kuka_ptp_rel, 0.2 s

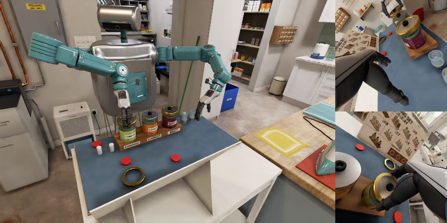R joints 120 30 -118 135 62 -83 124, 405 -129 1046, 0 1 -100, 96 -28 0, 84, tips 15 -2 125, 22 97 127, 4 97 125. L joints 107 56 -113 88 129 -53 -59, 502 261 1024, 0 -1 -100, -27 96 -1, 96, tips 15 13 123, 21 -106 124, 4 -107 125. Torso joints 355. Base. Camera 1086 -331 1480, -74 46 -49, 51 86 4

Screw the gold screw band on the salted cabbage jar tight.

R: PTP_REL {A1 -2.26, A2 -6.90, A3 2.92, A4 -7.58, A5 11.99, A6 -9.86, A7 17.61}
R: GRIP(68.7)
R: SET_thumb({thumb_x 0.6, thumb_y 1.3, thumb_z -0.4})
R: SET_index({index_x -0.3, index_y -1.1, index_z -0.9})
L: PTP_REL {A1 0.04, A2 0.06, A3 -0.02, A4 0.12, A5 -0.05, A6 0.03, A7 0.06}
